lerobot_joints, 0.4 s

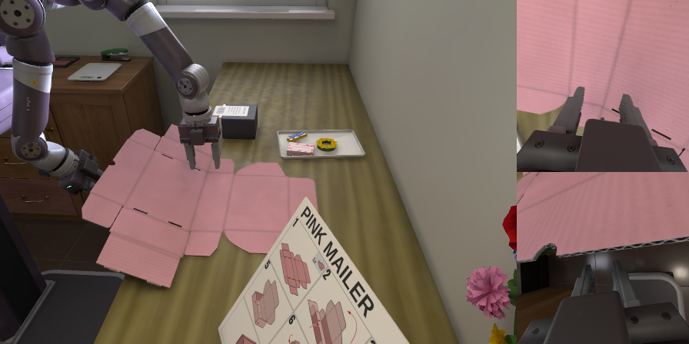R joints -40 37 63 100 4 -56 37, 310 5 801, 48 33 -81, 8 -94 -33, 30. L joints -14 62 11 69 0 35 -75, 553 69 854, 5 -1 -100, -100 -2 -5, 55. Torso joints 761. Base. Camera 748 -731 1383, -6 82 -57, 100 6 -1
{"right_j1.pos": -40.0, "right_j2.pos": 36.9, "right_j3.pos": 63.1, "right_j4.pos": 100.0, "right_j5.pos": 3.6, "right_j6.pos": -55.6, "right_j7.pos": 37.3, "right_grip.pos": 32, "left_j1.pos": -13.7, "left_j2.pos": 62.4, "left_j3.pos": 10.6, "left_j4.pos": 69.3, "left_j5.pos": -0.2, "left_j6.pos": 34.8, "left_j7.pos": -74.8, "left_grip.pos": 58, "t1.pos": 760.7, "forward.pos": 0.0, "left.pos": 0.0, "turn_left.pos": 0.0}

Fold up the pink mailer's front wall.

{"right_j1.pos": -42.3, "right_j2.pos": 51.8, "right_j3.pos": 60.9, "right_j4.pos": 85.5, "right_j5.pos": 3.2, "right_j6.pos": -50.8, "right_j7.pos": 39.7, "right_grip.pos": 32, "left_j1.pos": -17.3, "left_j2.pos": 59.8, "left_j3.pos": 16.4, "left_j4.pos": 76.9, "left_j5.pos": 0.2, "left_j6.pos": 26.4, "left_j7.pos": -72.8, "left_grip.pos": 58, "t1.pos": 760.8, "forward.pos": -0.1, "left.pos": 0.0, "turn_left.pos": 0.0}
